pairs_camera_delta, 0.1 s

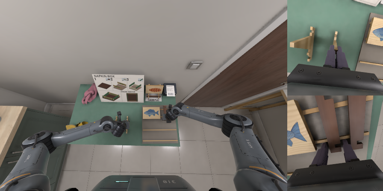R 203 214 912, -1 37 93, 100 -1 1, 43. L -149 215 804, 0 6 100, 100 -1 0, 8. Base. Head 0 69. Camera 1801, 0 -36 -93

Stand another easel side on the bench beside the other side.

R: position x=+0 y=+0 z=+0 grip=-40 | L: position x=+0 y=+0 z=+1 rotation rx=-0.1 ry=+0.0 rz=+0.0 grip=+22 | base forward=+0 left=+0 turn_left=+0.0
